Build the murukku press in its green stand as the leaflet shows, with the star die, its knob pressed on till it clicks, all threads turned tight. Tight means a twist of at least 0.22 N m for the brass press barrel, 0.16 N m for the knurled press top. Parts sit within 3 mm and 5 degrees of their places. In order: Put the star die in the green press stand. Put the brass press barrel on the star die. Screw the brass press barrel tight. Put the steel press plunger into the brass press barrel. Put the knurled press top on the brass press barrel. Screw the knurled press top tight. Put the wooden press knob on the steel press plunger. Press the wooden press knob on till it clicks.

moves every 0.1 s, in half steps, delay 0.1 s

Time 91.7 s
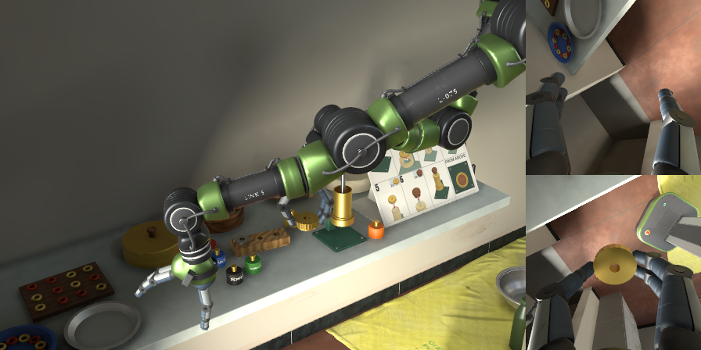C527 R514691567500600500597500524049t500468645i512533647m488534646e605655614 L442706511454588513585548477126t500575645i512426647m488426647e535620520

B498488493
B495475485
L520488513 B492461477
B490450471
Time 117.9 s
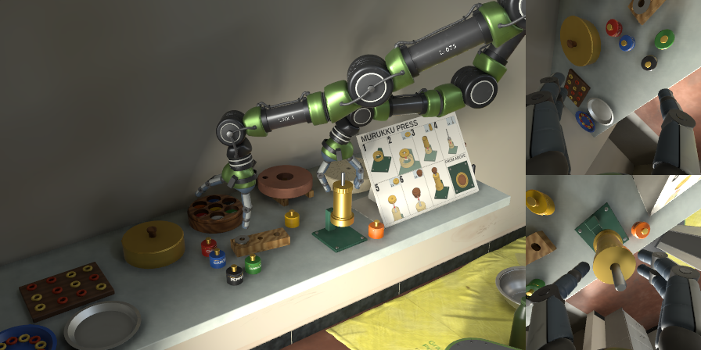C527 R547718659514599501599486502063t500459646i512540647m488540647e643654676 L463706612459588523577548457126t500575645i512426647m488426647e555619598

R504500501500506500500t500503500
R504500501500528500500t500505500i500495500m500495500
R505500503500556500500t500505500i500495500m500495500
R505500503500592500500i500495500m500495500
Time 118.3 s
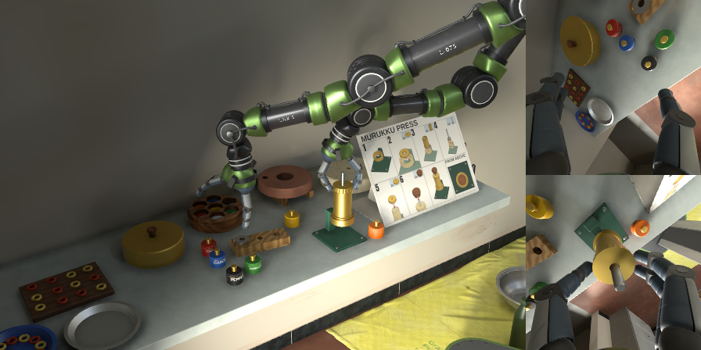C527 R547718659514599498598486487053t500464646i512535647m488535647e642653676 L463706612459588523577548457126t500575645i512426647m488426647e555619598

R505502503500618500500t500508498i500495499m500495499
R507502505500634500500t500517496i500489498m500489498
R507500505500640500500t500525492i500483495m500483496
R509500502500640500500t500524493i500483496
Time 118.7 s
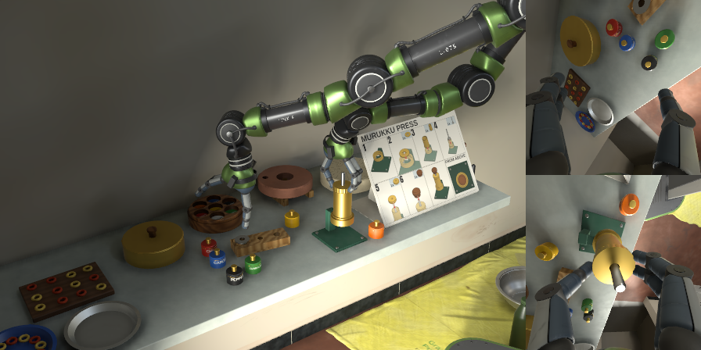C527 R547719660509599488562485423050t500466645i512533647m488533646e638650673 L463706612459588523577548457126t500575645i512426647m488426647e555619598

R509500502502640500500t500525493i500481496m500482496
R510500500502640500500
R510500500502640500500
R510500500500640500500
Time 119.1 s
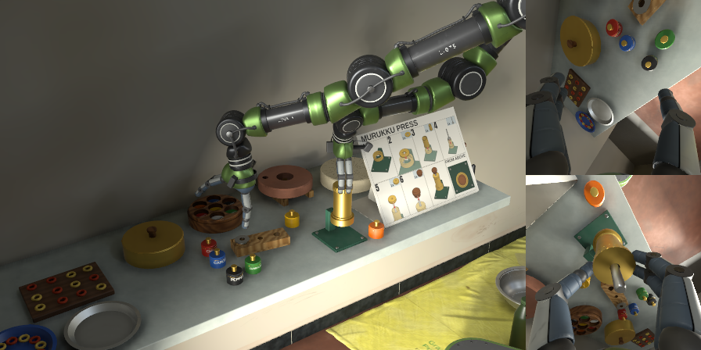C527 R548719660497599486482486403049t500466645i512533646m488532646e630643671 L463706612459588523577548457126t500575645i512426647m488426647e555619598

R510500498500640498500
R508500498500640498500
R507498496500638498500
R507498496500638500500
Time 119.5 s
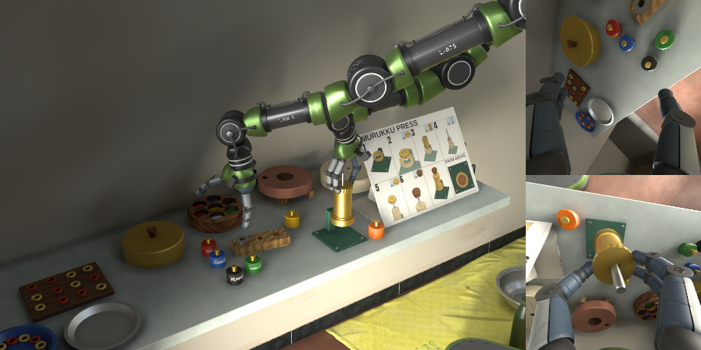C527 R548719660488599493414486450049t500466645i512533646m488532646e622636671 L463706612459588523577548457126t500575645i512426647m488426647e555619598

R507498496498640500500
R505498495498640500500t500523494i500482496m500483496
R505500495498640500500
R503500495498640500500
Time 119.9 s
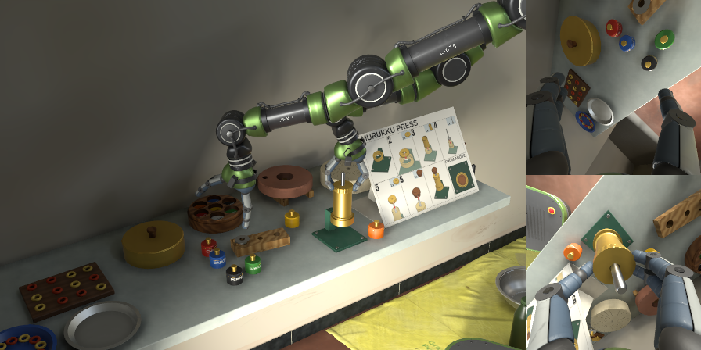C527 R548719659486599505406485532049t500467645i512533646m488533646e622637675 L463706612459588523577548457126t500575645i512426647m488426647e555619598

R502500498498640500500
R502500498498640500500
R502500498498640500500
R500500498498640500500
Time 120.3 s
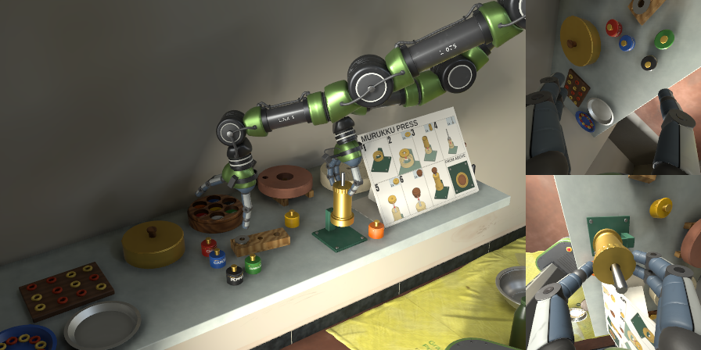C527 R548719659495599514463486592049t500467645i512533646m488533646e630644678 L463706612459588523577548457126t500575645i512426647m488426647e555619598

R500500500498638500500
R500500500498628502500
R500500500500614502500
R502498500500596502500
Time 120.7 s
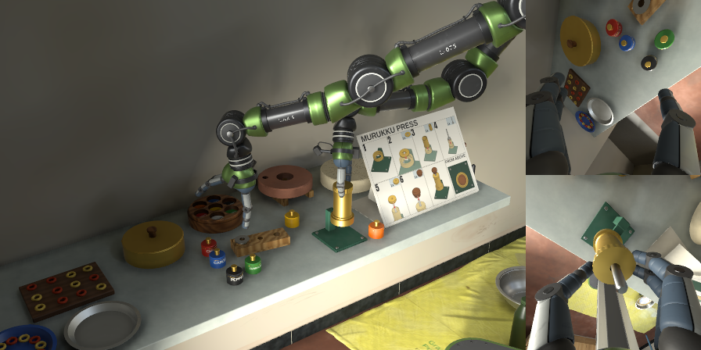C527 R547719659506599513540486591049t500467645i512533646m488533646e638651679 L463706612459588523577548457126t500575645i512426647m488426647e555619598

R502498502500582500500
R502498502498574500500
R502498502500570500500
R502498502500570502500
